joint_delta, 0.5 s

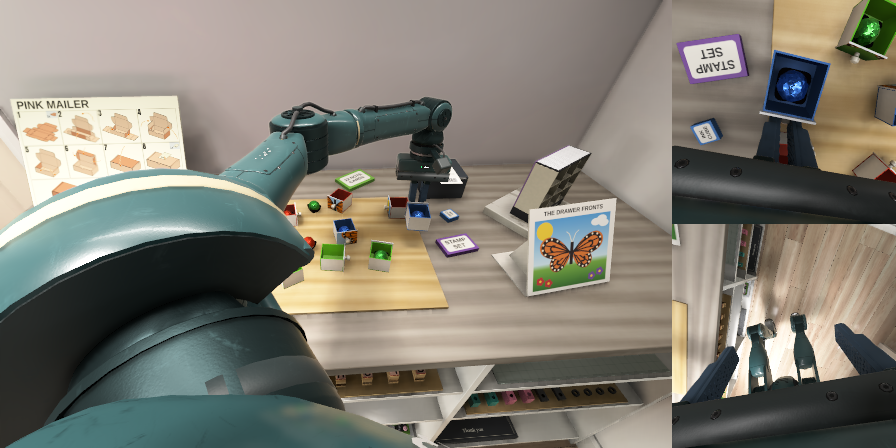R joints 127 31 -97 98 -57 98 -113, 403 -106 351, 0 0 -100, 0 -100 0, 110. L joints 80 50 -82 54 92 -92 -126, 544 432 87, -9 -12 -99, -78 63 0, 10. Torso joints 368. Base. Head 57 40. Camera 76 71 505, 42 64 -65, 84 -55 0

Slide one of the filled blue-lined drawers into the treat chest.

L511511520525501500729490 B500500500 E500500
